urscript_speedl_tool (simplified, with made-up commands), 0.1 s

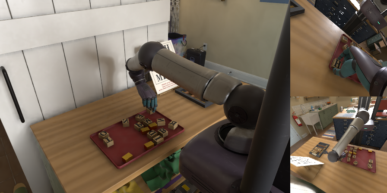R 7 607 955, 0 100 0, 59 0 -81, 19, tips 15 23 125, 15 72 125, 6 44 74, -10 40 66, -22 39 60. Base. Camera 636, -2 49 87, 100 3 0

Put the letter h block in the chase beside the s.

speedl(in_tool([0.000, 0.000, 0.000, 0.00, 0.00, 0.00]), a=5)
rq_move(244)
set_thumb([0.010, 0.054, -0.019])
set_index([0.010, -0.053, -0.009])
set_middle([0.002, -0.004, -0.011])
set_ring([0.000, 0.000, 0.000])
set_little([0.000, 0.001, -0.011])
set_base([0.000, 0.000, 0.00])
